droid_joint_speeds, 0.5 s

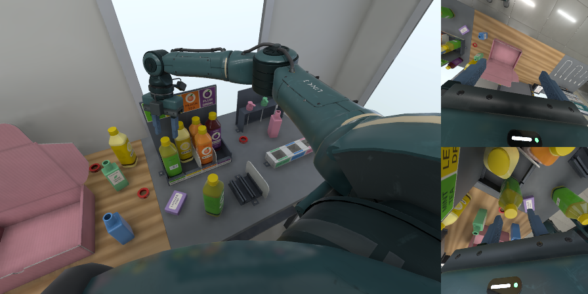R joints 88 28 -95 62 104 -85 -93, 564 -173 229, -13 17 -98, -81 -59 1, 52. L joints 168 33 -147 67 -38 115 -166, 382 337 664, 0 0 -100, 0 100 0, 110. Torso joints 497. Base. Head -36 46. Camera 94 -48 626, 56 -41 -72, -59 -81 0

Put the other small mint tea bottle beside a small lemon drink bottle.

[-0.01, -0.16, -0.03, -0.17, -0.01, -0.09, -0.50, 0.53, 0.00, 0.01, 0.00, 0.02, 0.00, -0.01, 0.01, 0.00, 0.005, 0.000, 0.000, 0.000, 0.00, 0.00]
